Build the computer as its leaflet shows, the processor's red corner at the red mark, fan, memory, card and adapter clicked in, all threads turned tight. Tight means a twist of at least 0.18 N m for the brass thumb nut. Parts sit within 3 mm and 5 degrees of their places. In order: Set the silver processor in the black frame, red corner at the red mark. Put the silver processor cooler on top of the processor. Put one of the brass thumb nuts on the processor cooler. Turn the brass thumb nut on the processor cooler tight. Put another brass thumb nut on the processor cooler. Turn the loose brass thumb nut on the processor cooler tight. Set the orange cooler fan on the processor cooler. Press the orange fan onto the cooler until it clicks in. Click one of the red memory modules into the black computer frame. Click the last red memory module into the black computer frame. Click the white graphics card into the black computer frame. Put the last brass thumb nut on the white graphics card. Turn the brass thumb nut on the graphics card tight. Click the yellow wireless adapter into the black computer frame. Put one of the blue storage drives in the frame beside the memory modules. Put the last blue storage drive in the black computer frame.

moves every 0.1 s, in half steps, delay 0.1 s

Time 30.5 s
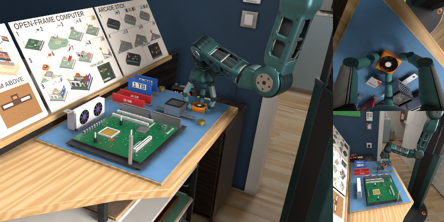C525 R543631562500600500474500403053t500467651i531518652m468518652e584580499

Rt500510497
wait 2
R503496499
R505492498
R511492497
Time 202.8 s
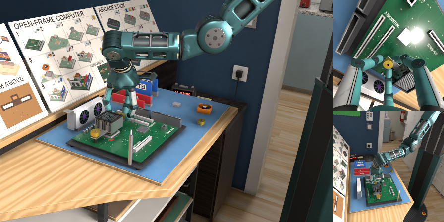C525 R478620511500600500474500403030t500476653i520512653m480512653e538550493

hold
hold
hold
Rt500505500i495497500m505497500
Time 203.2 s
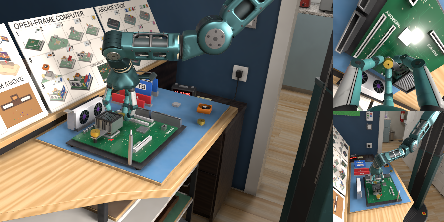C525 R477620511500600500475500403029t500478653i520512653m481511653e538550493

hold
Rt500505500i494497499m501500499
Rt500503500i494497499m500500499
Rt500501499i498499499m504498498
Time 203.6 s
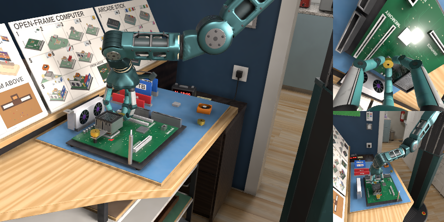C525 R477620511500600500475500403022t500481653i516509653m482511654e538550493

Rt500514493i483490490m521488489
Rt500524486i472484479m533481478
Rt500525485i470483477m534480476
Rt500524486i471484478
